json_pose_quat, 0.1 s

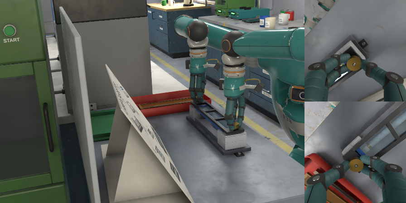R 336 -276 908, 0 1 -100, 85 53 1, 18, tips 0 -18 145, 12 17 146, -12 17 146. L 429 -18 906, 0 0 -100, 88 47 0, 17, tips 0 17 144, 12 -17 146, -12 -16 146. Base. Camera 1182 711 1334, -52 -79 -32, -83 56 -6
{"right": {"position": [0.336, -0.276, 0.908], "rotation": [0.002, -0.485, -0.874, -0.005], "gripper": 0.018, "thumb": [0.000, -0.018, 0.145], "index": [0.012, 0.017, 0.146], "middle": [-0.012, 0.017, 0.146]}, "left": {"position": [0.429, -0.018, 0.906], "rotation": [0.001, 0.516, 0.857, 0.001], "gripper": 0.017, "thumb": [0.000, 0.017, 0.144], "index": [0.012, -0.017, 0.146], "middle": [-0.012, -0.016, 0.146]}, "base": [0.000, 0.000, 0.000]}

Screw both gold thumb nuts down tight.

{"right": {"gripper": 0.003, "thumb": [0.000, -0.007, 0.141], "index": [0.012, 0.009, 0.143], "middle": [-0.012, 0.009, 0.144]}, "left": {"position": [0.429, -0.018, 0.907], "rotation": [0.001, 0.720, 0.694, 0.001], "gripper": 0.002, "thumb": [0.000, -0.003, 0.135], "index": [0.012, -0.001, 0.140], "middle": [-0.012, 0.001, 0.139]}}
